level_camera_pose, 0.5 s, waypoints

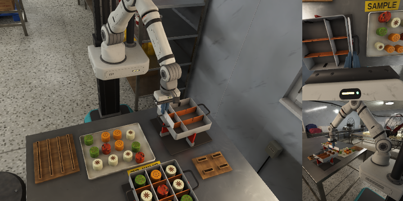R 124 760 780, 0 100 0, -91 0 -41, 3. Base. Camera 933, 5 67 74, 100 -8 0
R531690445500600500409500459003 B500500500

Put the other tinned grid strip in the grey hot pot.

R566693457501600500409501458000
